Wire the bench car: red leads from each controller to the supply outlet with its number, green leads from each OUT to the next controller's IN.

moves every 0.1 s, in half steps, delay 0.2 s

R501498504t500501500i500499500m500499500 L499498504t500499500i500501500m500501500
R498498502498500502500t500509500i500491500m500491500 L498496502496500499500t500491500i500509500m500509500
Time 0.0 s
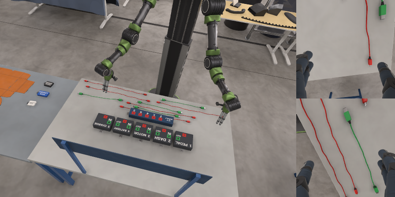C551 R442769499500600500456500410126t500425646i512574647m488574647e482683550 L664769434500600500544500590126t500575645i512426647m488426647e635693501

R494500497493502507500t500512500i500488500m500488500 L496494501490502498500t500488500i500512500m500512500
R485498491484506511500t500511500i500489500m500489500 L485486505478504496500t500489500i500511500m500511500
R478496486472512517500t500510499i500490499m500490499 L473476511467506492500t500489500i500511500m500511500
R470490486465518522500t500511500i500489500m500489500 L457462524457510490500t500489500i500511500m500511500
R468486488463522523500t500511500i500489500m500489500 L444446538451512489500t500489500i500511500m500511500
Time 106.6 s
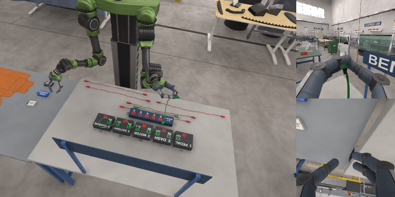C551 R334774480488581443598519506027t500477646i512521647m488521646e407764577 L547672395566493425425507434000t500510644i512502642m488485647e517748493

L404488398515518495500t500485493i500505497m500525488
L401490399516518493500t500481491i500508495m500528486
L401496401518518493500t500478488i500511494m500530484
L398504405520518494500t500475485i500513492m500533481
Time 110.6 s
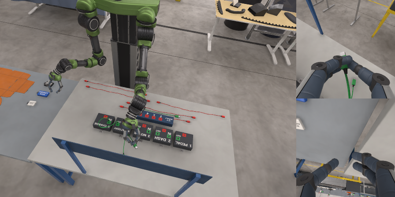C551 R334774480488581443598519506027t500477646i512521647m488521646e407764577 L499735358522570432405501470000t500511645i512504641m488486647e507736478

L549542552538486538500
L549542552538488538500
L547542552540488536500
L545542553540488534500
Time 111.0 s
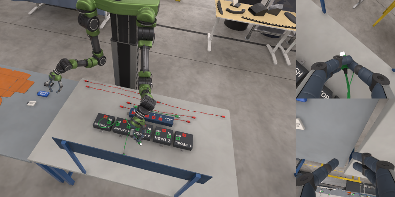C551 R334774480488581443598519506027t500477646i512521647m488521646e407764577 L507742367509585449409485461000t500511645i512504641m488486647e514737479

L545542553540488534500
L545544553541488532500
L543544553541488532500
L539542552543490533500
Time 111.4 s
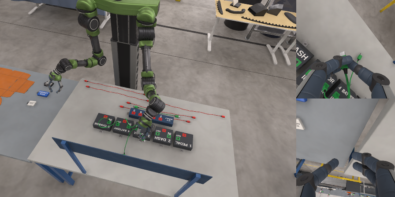C551 R334774480488581443598519506027t500477646i512521647m488521646e407764577 L513749375494594467415478451000t500511645i512504641m488486647e520736479

L537540552543490533500
L536538554543490531500
L534536554543490531500
L533536553543490531500
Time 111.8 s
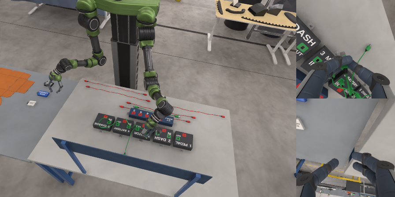C551 R334774480488581443598519506027t500477646i512521647m488521646e407764577 L519756383479597488423476441000t500511645i512504641m488486647e526735480

L529534552543490531500
L527532552543490531500
L525532552543490531500
L523538549541492528500
